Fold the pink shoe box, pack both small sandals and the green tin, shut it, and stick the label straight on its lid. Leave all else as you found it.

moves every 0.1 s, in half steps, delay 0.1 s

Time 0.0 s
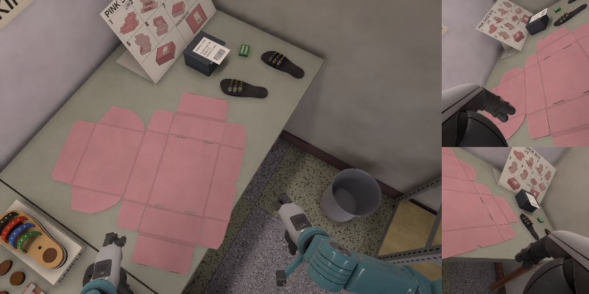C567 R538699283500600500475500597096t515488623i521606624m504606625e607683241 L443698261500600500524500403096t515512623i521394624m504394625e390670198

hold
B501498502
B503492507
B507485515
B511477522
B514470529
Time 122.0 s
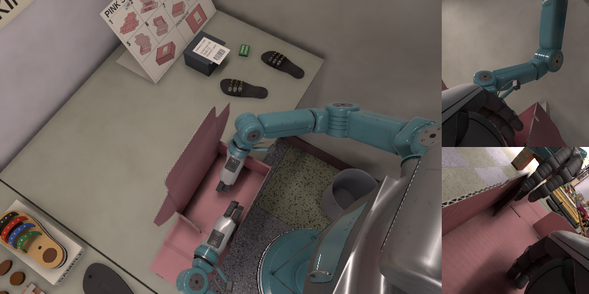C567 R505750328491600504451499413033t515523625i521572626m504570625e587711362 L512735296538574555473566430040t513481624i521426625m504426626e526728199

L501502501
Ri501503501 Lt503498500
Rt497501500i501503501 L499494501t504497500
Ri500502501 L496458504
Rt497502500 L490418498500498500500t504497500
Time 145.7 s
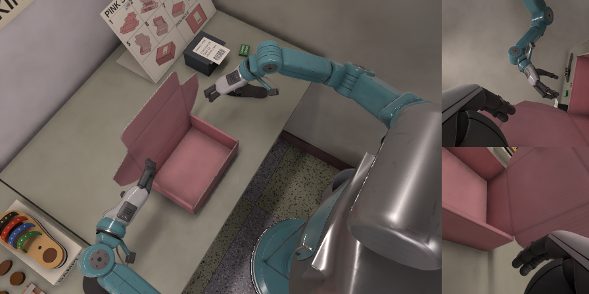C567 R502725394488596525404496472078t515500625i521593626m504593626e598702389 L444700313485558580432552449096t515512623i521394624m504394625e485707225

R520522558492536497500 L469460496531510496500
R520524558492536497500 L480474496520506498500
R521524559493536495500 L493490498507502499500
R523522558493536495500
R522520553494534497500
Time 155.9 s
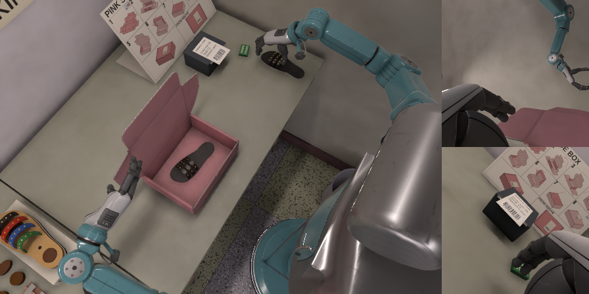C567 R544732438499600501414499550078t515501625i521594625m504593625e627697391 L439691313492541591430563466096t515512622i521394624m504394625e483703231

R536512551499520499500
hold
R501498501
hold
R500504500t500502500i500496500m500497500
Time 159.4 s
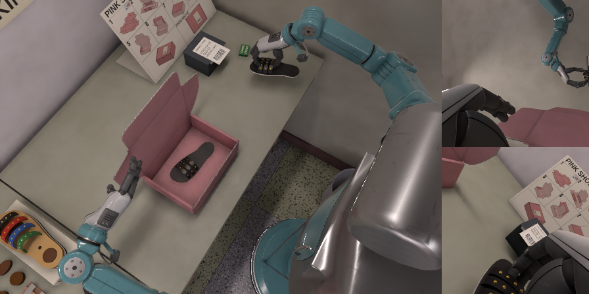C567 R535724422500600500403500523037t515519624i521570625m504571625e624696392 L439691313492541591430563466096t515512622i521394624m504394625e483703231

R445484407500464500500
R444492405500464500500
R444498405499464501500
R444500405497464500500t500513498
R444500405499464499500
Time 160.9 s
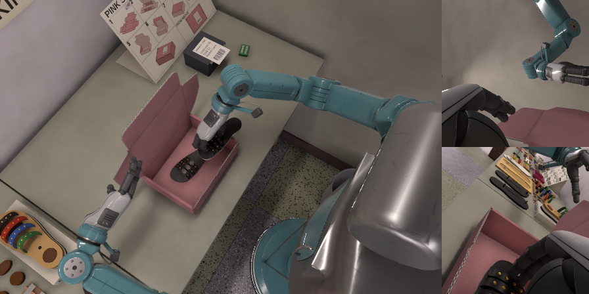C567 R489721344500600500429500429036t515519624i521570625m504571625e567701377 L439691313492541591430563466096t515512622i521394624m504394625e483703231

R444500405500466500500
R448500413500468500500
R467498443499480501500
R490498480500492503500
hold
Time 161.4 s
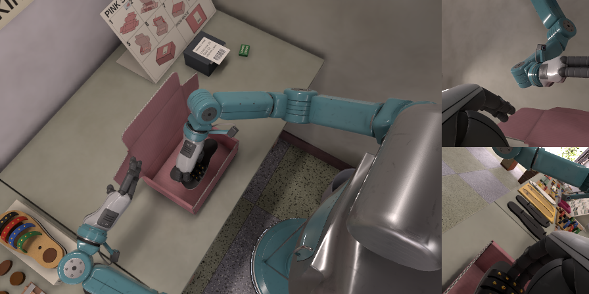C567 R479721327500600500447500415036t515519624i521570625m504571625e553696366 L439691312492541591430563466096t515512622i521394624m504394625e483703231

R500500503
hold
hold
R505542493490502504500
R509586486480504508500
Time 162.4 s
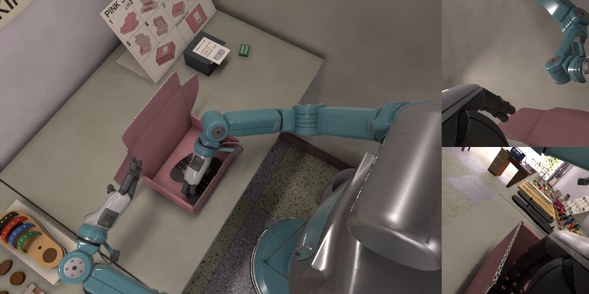C567 R481746323495599490442489419036t515519624i521570625m504571625e564711362 L439691313492541591430563466096t515512622i521394624m504394625e483703231

R492508515
R491502519500496500500
R491502519
hold
hold
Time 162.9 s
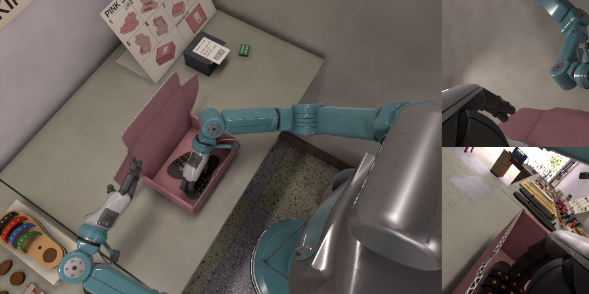C567 R479747327495599490444489418036t515520624i521570625m504571625e562709362 L439691313492541591430563466096t515512622i521394624m504394625e483703231

hold
Rt500506499i500495499m500497499
Rt501500500i500500501m500499500
Rt500499500i500501500m500501500
Rt500499500i500501500m500502500
R499502501t500498500i500502499m500502500
Rt500498500i500502499m500502499
Rt499491500i500511499m500510499
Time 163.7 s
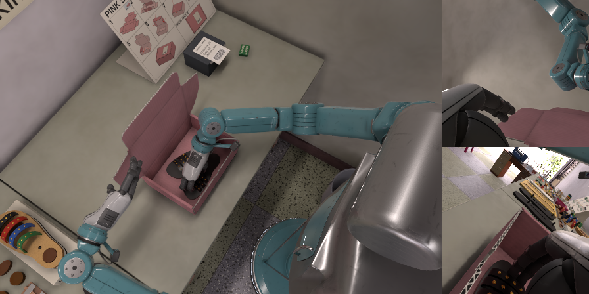C567 R479747327496599490444489418042t516517624i521574625m504574625e562709362 L439691313492541591430563466096t515512622i521394624m504394625e483703231

Rt499483501i500516500m500515500
Rt499481500i500513500
Rt499483499i500506500
R501504501t500488499i500501500
hold
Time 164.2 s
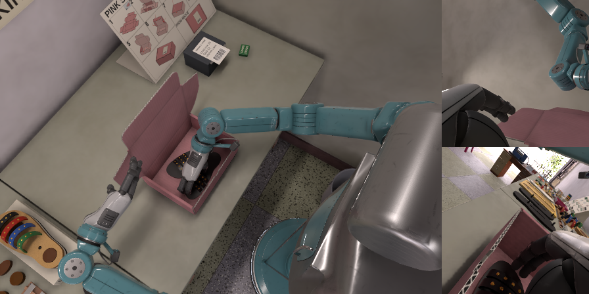C567 R479747327496599490444489418077t515497624i521589625m504589625e561708362 L439691313492541591430563466096t515512622i521394624m504394625e483703231

R503502503t500497500
R505500506t499500500
R504476507500502500500t500502500
R504434507501504501500t500504500
R504400507504508502500t500507500
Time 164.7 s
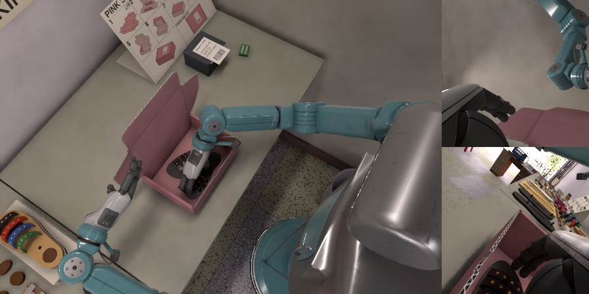C567 R479744328496599490443489418078t515496624i521589625m504589625e562708363 L439691313492541591430563466096t515512622i521394624m504394625e483703231

R505392509503510500500t500508501
R514410528503514500500
R528442558506520500500t500503500
R540472583508524500500
R545490594508526500500
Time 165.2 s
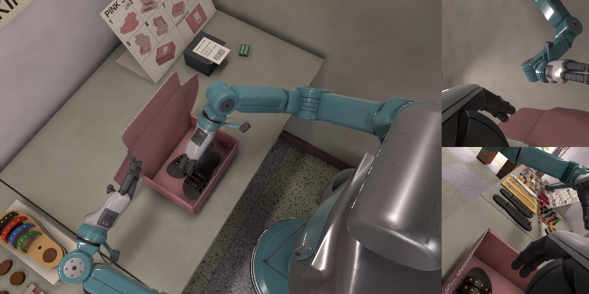C567 R485722340493600497431493428069t515505624i521589625m504589625e567703374 L439691313492541591430563466096t515512622i521394624m504394625e483703231

R546500596508526500500
R546504596507526499500
R545502597508526500500
R545502597510526499500
R546502596510526499500
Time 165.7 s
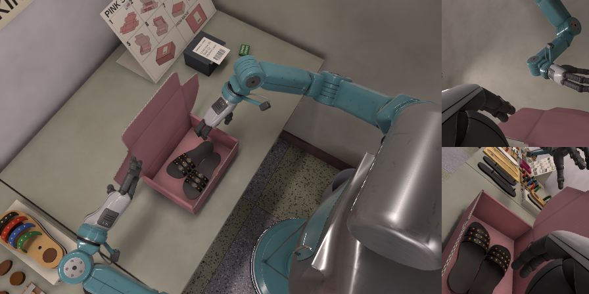C567 R497722365493600506416498446069t515505624i521589625m504589625e584703385 L439691313492541591430563466096t515512622i521394624m504394625e483703231

R545502594508526500500
R544504596508528500500
R543504598508528500500
R539504600508526500500
R532506601510526499500
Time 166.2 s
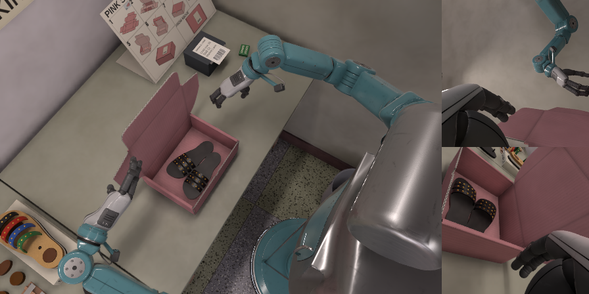C567 R508722389495599514406500466069t515505624i521589625m504589625e597701390 L439691313492541591430563466096t515512622i521394624m504394625e483703231

R523506603510526499500
R518508606508526500500
R515508605510526502500
R515508605511528501500
R516508604510528499500
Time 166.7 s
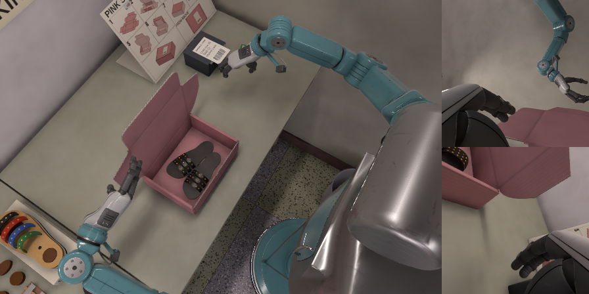C567 R514724420500597524400502492069t515505624i521589625m504589625e604696394 L439691313492541591430563466096t515512622i521394624m504394625e483703231

R515510605508526500500
R515510605510526502500
R513508604510526502500
R513508604511526501500
R513508604511526501500
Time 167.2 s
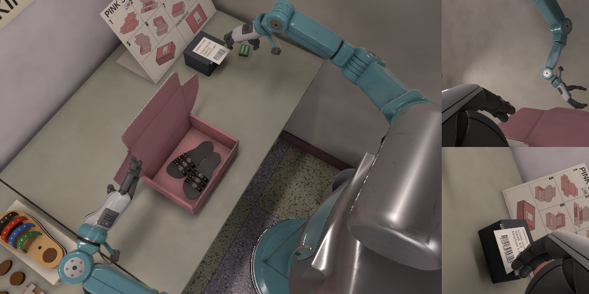C567 R518726445505595530401501514069t515505624i521589625m504589625e601694395 L439691313492541591430563466096t515512622i521394624m504394625e483703231

R512508581508520500500
R507504540
hold
hold
R499500499500502500500
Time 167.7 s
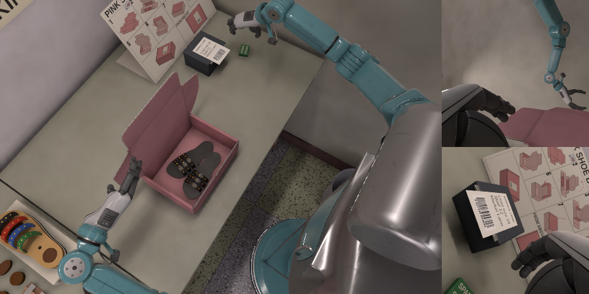C567 R521728459508594533403500525069t515505624i521589625m504589625e596691396 L439691313492541591430563466096t515512622i521394624m504394625e483703231

hold
R497500500500500500500
hold
hold
R500528500t500506500i500495500m500495500
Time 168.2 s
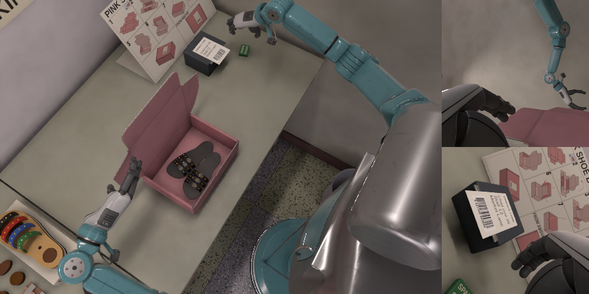C567 R520728459509594533403500526069t515505624i521589625m504589625e596691396 L439691313492541591430563466096t515512622i521394624m504394625e483703231

R500558500500498500500
R500574500500496500500t500506500i500495500m500495500
R500572500t500505500i500495500m500495500
R501570499t500504500i500495500m500495500
R501566499t500504500i500495500m500495500
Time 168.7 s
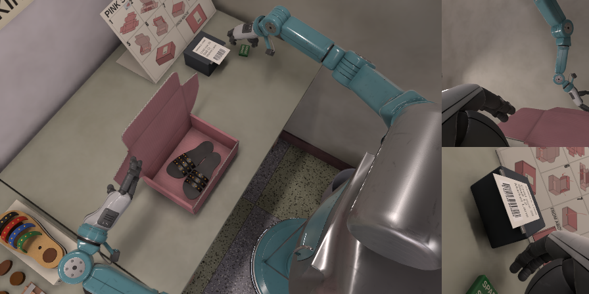C567 R520745459508594533403500524053t515513624i521581625m504581625e594697393 L439691313492541591430563466096t515512622i521394624m504394625e483703231

R500542500t500504500i500495500m500495500
Rt500504500i500495500m500495500
Rt500504500i500495500m500495500
Rt500504500i500495500m500495500
Rt500504500i500495500m500495500
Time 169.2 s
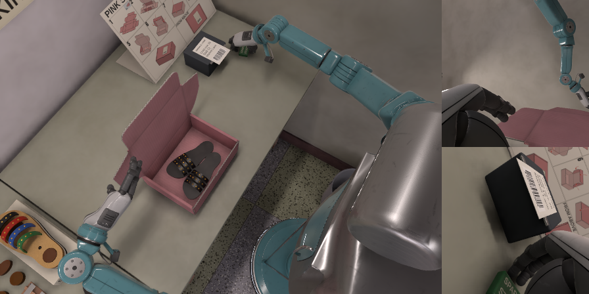C567 R520750459508594533403500524042t515518624i521574625m504574625e593698392 L439691313492541591430563466096t515512622i521394624m504394625e483703231

Rt500504500i500495500m500495500
Rt500504500i500495500m500495500
Rt500504500i500495500m500495500
Rt500499500i500497500m500499500
Rt500505499i500497499m500498499
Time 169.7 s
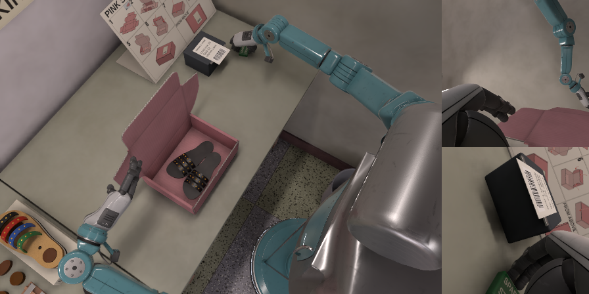C567 R520750459508594533403500524033t515521625i521568626m504568626e593698392 L439691313492541591430563466096t515512622i521394624m504394625e483703231

Rt501512497i500494498m500497498
Rt501518496i500491497m500495498
R500494500500498500500t501516497
R500456500500494500500i500490498
R500414500500492500500m501494499
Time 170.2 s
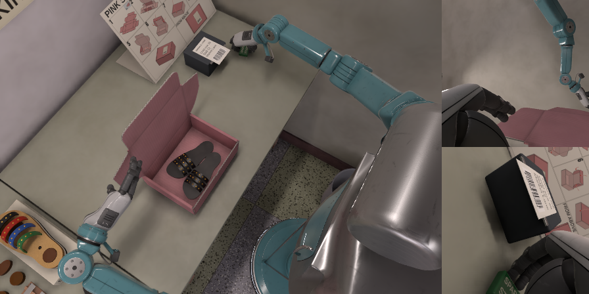C567 R520747459508594533402500522030t515523624i521568625m504568625e594697392 L439691313492541591430563466096t515512622i521394624m504394625e483703231

R500394494500490500500
R498400480500490500500
R492424450500488500500
R490448423500486500500
R486472404499486499500
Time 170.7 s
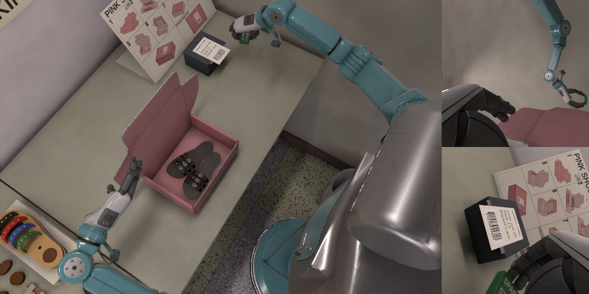C567 R519725449504594535401500512030t515522624i522567625m505568626e601693396 L439691313492541591430563466096t515512622i521394624m504394625e483703231

R485484397499488499500
R485490395499488501500
R485492395499488501500
R485494395499488499500
R484496393499488499500
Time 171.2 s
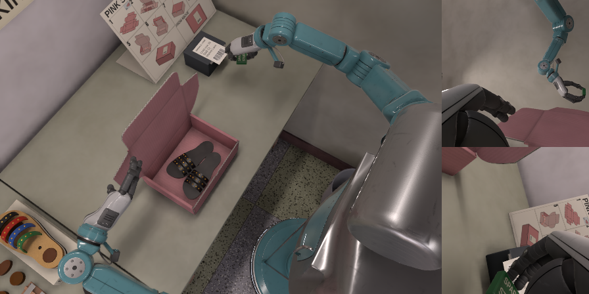C567 R515721425500594535400500502030t515522624i522567625m505568626e605696394 L439691313492541591430563466096t515512622i521394624m504394625e483703231

R484496393499488501500
R482496394499488501500
R478498396499486499500
R474498397499486499500
R464500401499488499500
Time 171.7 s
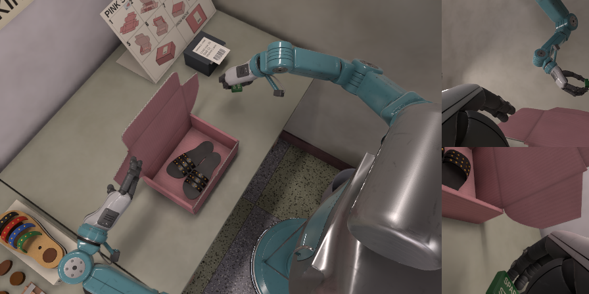C567 R509720394496594534401500489030t515522624i522567625m505568626e600702390 L439691313492541591430563466096t515512622i521394624m504394625e483703231

R455500406500488500500
R448500407500488500500
R446502408499488501500t502516496m500494497
R445502410499486501500
R445504410500486500500
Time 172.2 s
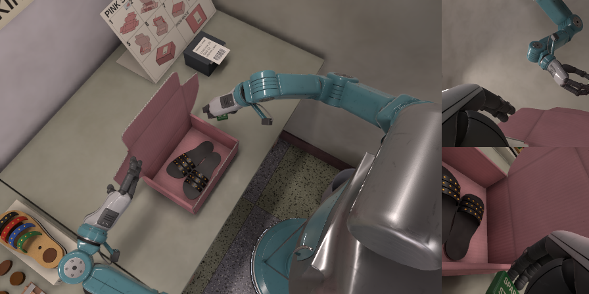C567 R497721371493594533402500480030t516523624i522567625m505568625e586706384 L439691313492541591430563466096t515512622i521394624m504394625e483703231

R445506410500488500500
R449512414500488500500
R462542437
R476574462499494501500
R491596484
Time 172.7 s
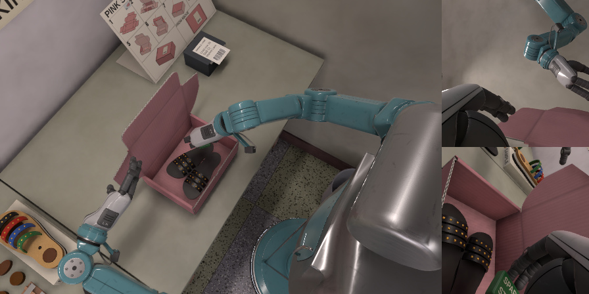C567 R484729351490594533405500470030t516523624i522567626m505568625e572710372 L439691312492541591430563466096t515512622i521394624m504394625e483703231

R497598494
R501580499
R503552500
R501524501
hold
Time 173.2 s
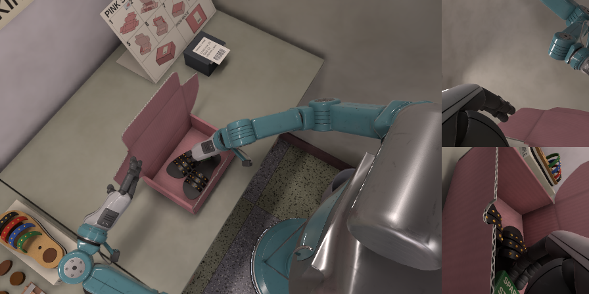C567 R484747350489594532405500469030t516523624i522567626m505568625e577715368 L439691313492541591430563466096t515512622i521394624m504394625e483703231

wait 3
Rt501512498i499493498m500496499
R500498500t500504500i500497500m500499500
R500496500t500499500i500501500m500501500
R500496500t500499500i500501500m500501500
R500496500t500499500i500502500m500502500
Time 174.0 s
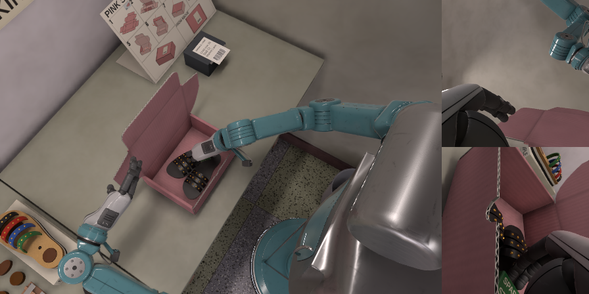C567 R484746350489594532405500469032t516521625i522568626m504568625e577715369 L439691313492541591430563466096t515512622i521394624m504394625e483703231

R500488500t500498500i500502500m500502500
R500450500500494506500t500495500i500507500m500507500
R501410501498488513500t500490500i500512500m500512500
R504392504499482517500t500486500i500516500m500516500
R505392509498480518500t499483500i500517500m500517500
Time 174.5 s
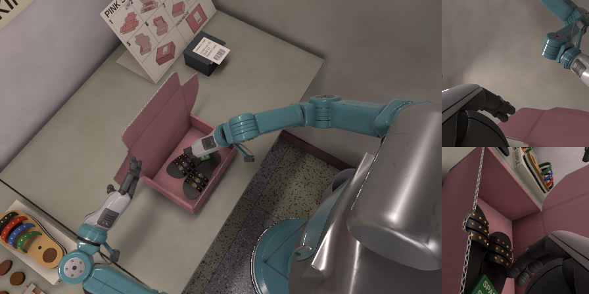C567 R484736350484594531406495465045t516516625i522576626m504576626e577713371 L439691313492541591430563466096t515512622i521394624m504394625e483703231

R505414520496478522500t499482500i500517500m500517500
R507436531496474525500t500482499i500517499m500517500
R509456540494472527500t500488498i500513498m500514500
R506466543496472528500
R505470544496472528500
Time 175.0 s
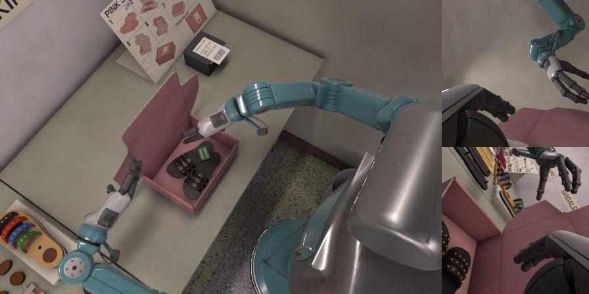C567 R485714357456587521421473445096t515489623i522605625m504604626e587706384 L439691313492541591430563466096t515512622i521394624m504394625e483703231

R505470544496472528500
R508470544494472527500
R508470544494472527500
R505468544496472528500
R503470545496472528500
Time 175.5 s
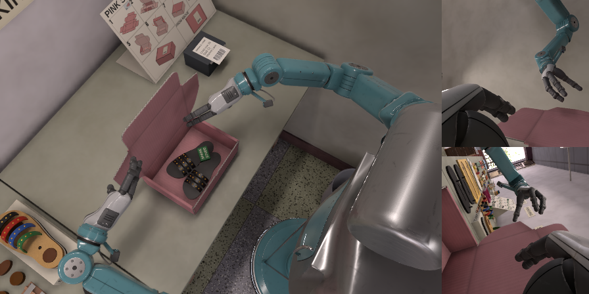C567 R486705368432573503447454429096t515488623i522606624m504606626e598701390 L439691313492541591430563466096t515512622i521394624m504394625e483703231

R504470543496472528500
R504468543496472528500
R504470543496472528500
R504470543496472528500
R504470543497472530500
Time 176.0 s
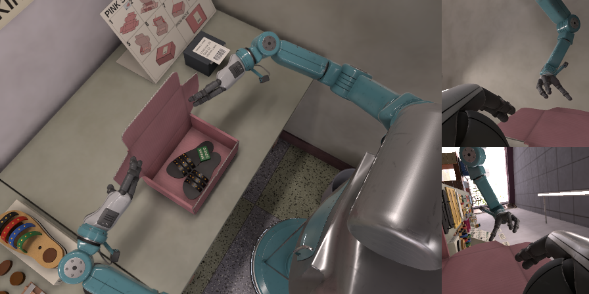C567 R486697378419556483476442422096t515488623i522606624m504606626e594703388 L439691313492541591430563466096t515512622i521394624m504394625e483703231

R501470540497474527500
R500482524499484517500
R500494508500494506500
hold
R500500500
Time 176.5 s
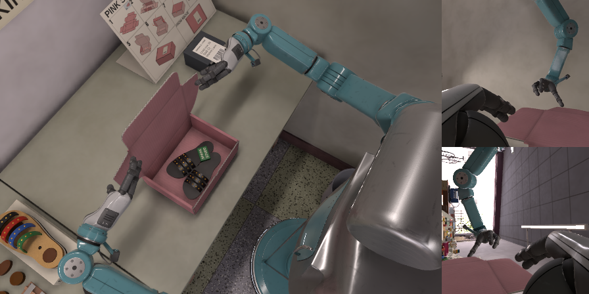C567 R487691385414540467502438421096t515488623i522606624m504606626e584700387 L439691313492541591430563466096t515512622i521394624m504394625e483703231

R494500503501500499500 L497500503499502501500
R473500511503494494500 L485500516494508503500
R450500516502486487500 L476498533490516501500
R448496502497486479500 L485496540483516491500
R461492481492490470500 L504492537478512479500
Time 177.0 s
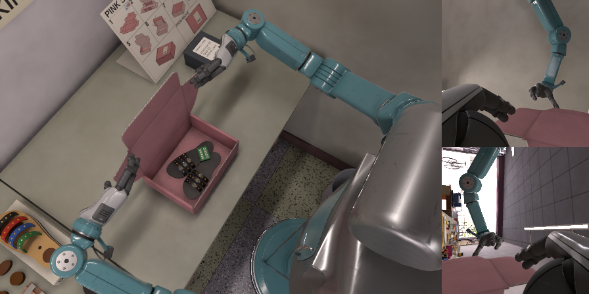C567 R481691387418543463503439421096t515488623i522606624m504606626e575694387 L437691316497544590428561468096t515512622i521394624m504394625e479696236

R480490475485496465500 L516490526476504473500
R491490481482500465500 L515490516477498469500
R499494487479506468500 L512492508480494466500
R506494492477512472500 L511492501483490467500t501498501
R512494492476514473500m499501499 L513494496486488467500t501497502
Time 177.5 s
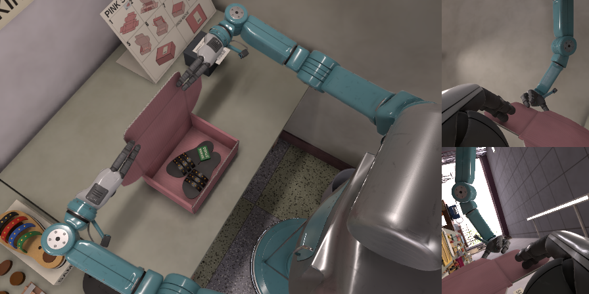C567 R477690381435560453484429432096t514487623i522606624m505606626e569688386 L439689321514560579445571456096t514515621i521394624m504394625e477690241

R512492492476514473500 L514494495487486465500t501496502
R510494491473516476500t502501500e538522509 L516494494492484464500t502496501
R510496488468518480500t503502501m498501500e542528508 L517494495497484464500
R511496485465516486500e538534500 L517496498502484463500t503497500
R509498486464514490500t504500501e531538493 L517498501506486462500t503499500
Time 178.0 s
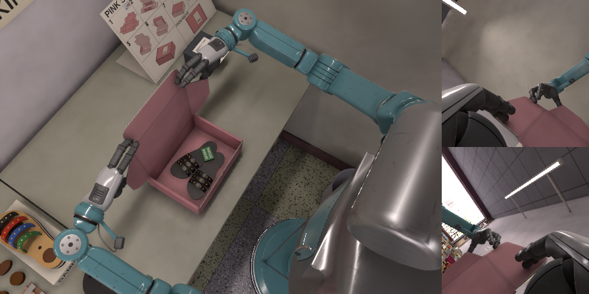C567 R480688379441561447462421451096t513488623i522606624m505606625e576693388 L443688320522561576472579445096t514511623i521394624m505394626e480697236

R505498487464510493500m498501500e525538488 L515498502512490462500t504499501m498499499
R502500485461508495500t506501501e516538482 L517498504515492462500
R501500483459504499500 L515500508517496465500t504498501
R499500484460502504500t506501501 L514500509521498467500
R497502484461500508500t506502501 L512502510526500469500t504496502
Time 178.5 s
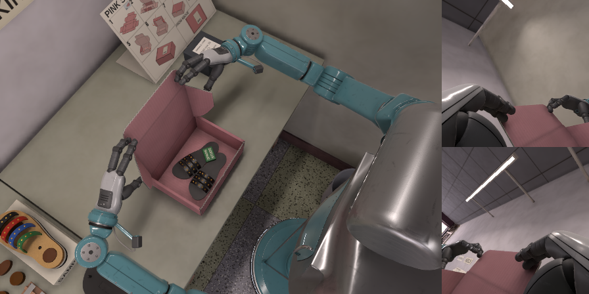C567 R481687375440545434454413483096t514487623i522606624m504606625e582702385 L447687321534545583504587451096t515514622i521394624m503394625e487707235

R494504484463498510500m499502499 L511504512525502471500t503495502m501500501
R495502488476498509500 L508502509516502482500
Rt505502501
Rm499502500
Lt501495501
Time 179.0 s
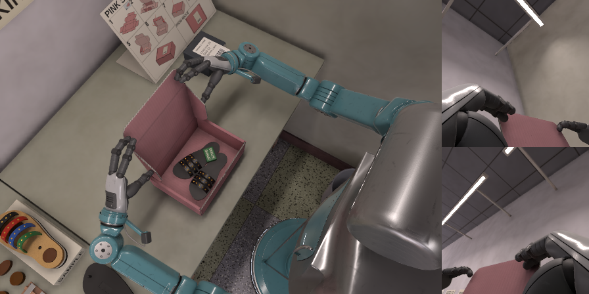C567 R480687372438524425460409504096t516487623i522606624m503606625e580709378 L450687323541524588521591465096t517513623i521394624m504393626e492712239

R500500500497500500500 L501500501504500499500
R502500509488498511500t503502501m500502500 L497500500516502494500
R505500520478498520500t502502501 L492502500529502490500
R504502526472498526500m500501500 L490502501535502487500t500496501
R504502526472498523500 L490500501533502486500t500495501
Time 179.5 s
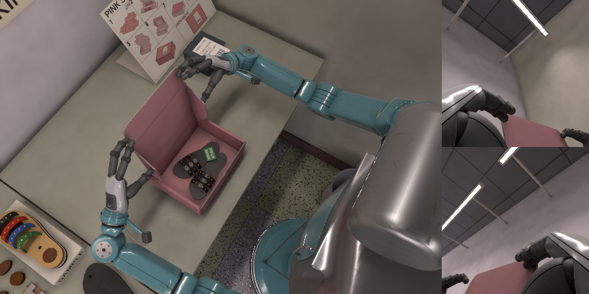C567 R481686374438514423466406510096t518487623i522606624m503608625e577710375 L449686322543513589524594474096t516512623i521394624m504393626e493712242

R498504518473496506500t500503501m501499500e469500474 L490502504517504480500
R490506512475494485500t499503501m501498500e483504481 L487508509497506470500
R484508509476492473500t498504501e495506491 L484510509487508465500
R484508509477492472500e504504502 L485510511486508467500
R484508506480492472500t498504501 L488508511484508471500
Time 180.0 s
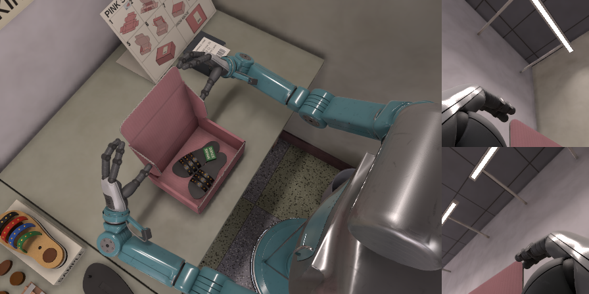C567 R480687379441496419464412531096t517487623i522606624m504607625e571710370 L446687324547496588543588481096t515508623i521394624m504393626e494712247

R483506502487492474500 L494506514480508478500e491498481
R483500491505492476500 L502500520475508493500t501500499
R484496479521492481500i499500500 L510496523474508510500
R494496473529492493500 L520494517480508523500t501499500
R503494470531492507500 L529496508492508529500t502498501
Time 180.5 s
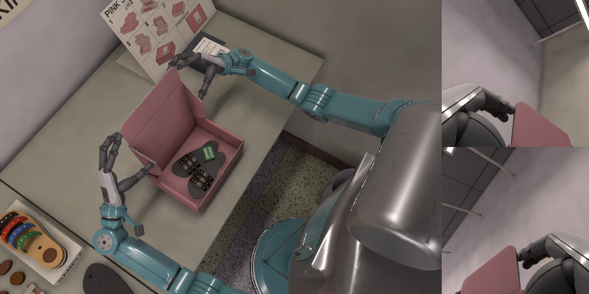C567 R476689378447507415443423529096t514488623i521606624m504606625e572708374 L445688328553507584551577462096t515509623i521393624m504394626e491710243

R513494469530492516500t501503500 L535496503501508534500i500502501
R520496468530492521500 L538498500505510536500
R529502466527492524500 L547504492507510537500i499504501
R537508464527490524500t501504501 L554512486508510539500i499505502
R541512462527490524500t501504501 L556518481507510537500
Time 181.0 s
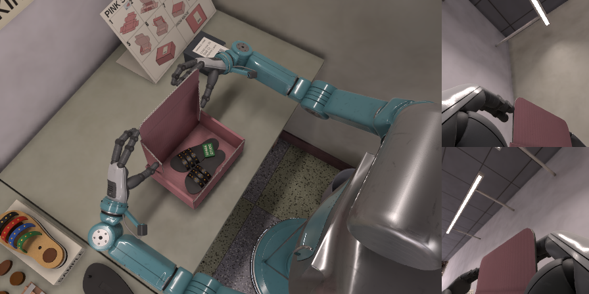C567 R480689370451524416452412503096t515489622i521606624m504606625e573707376 L454688327555523581524588459096t517506624i521391623m504393626e490709243

R543514464529490525500t501504501 L556520481507510537500t499500500i501506503
R543520464529490525500t500505501e528516501 L556524481507510537500
R543526464529492523500t500504501 L555530480505510538500t498500500i502505502
R543530467530492521500t500503500 L552536480505510538500
R541534468532492520500 L552540480504510540500
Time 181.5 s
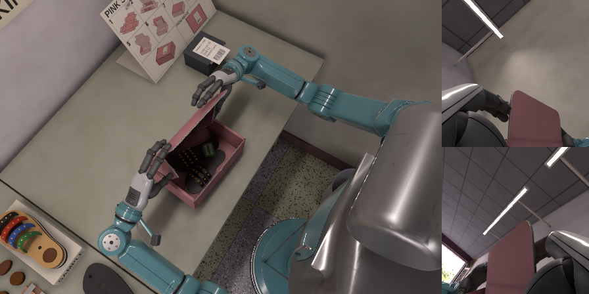C567 R491694360452536420472407475096t516490623i521606624m504606625e580711375 L467693321551535578491593464096t517507624i521394624m504393626e494714238

R538538471532492517500t499503501 L550542481501508540500t498499499e513514469
R538542474533492513500 L545546481497508538500
R534546480534492507500 L535550482491508538500t498498500i501501500
R527548489535490500500t498502500 L526552481486510535500t498498501
R524550494536490497500 L521552481481512533500i502499500
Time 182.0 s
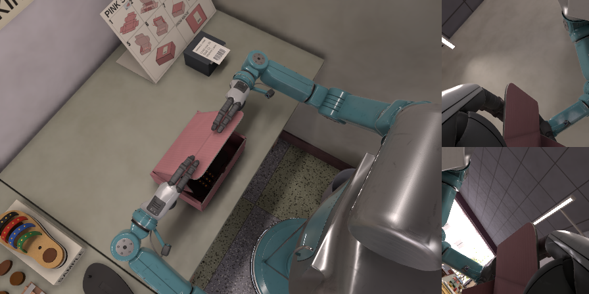C567 R502706353452555431487418444096t517492624i521607624m504606625e589714376 L478706315541554573456582464096t515508623i521397625m504394626e496717229

R521546497534490496500 L515550481480510529500t500502501
R514528498521494497500 L508532488488506519500t501504500i501498499
Rt498500500 Lt501504499
R500502500
Rt498501500 Li499501501
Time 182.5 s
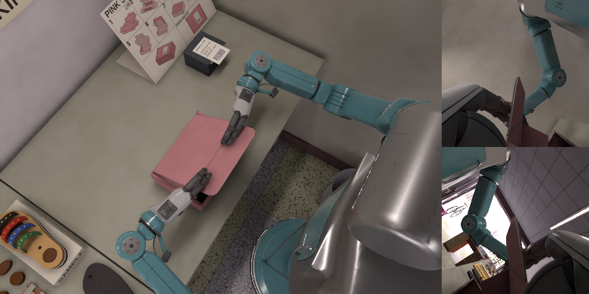C567 R506715352457568441488431429096t516492623i521607624m504606625e591713378 L481714312535568565440569459096t515511623i522394624m504394626e495716226

Lt500501500
hold
Ri501499500
L500500500
hold
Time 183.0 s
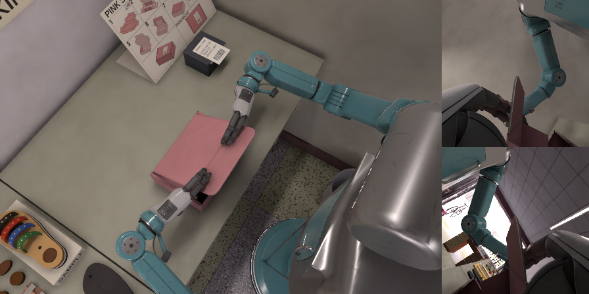C567 R506715352457568441488431429096t516491623i521606624m504606625e591713378 L481714312534568565440569459096t515513623i521393624m504394626e495716226

Li500502501
Ri500499501 Li500503501
hold
Ri500498501
hold
hold
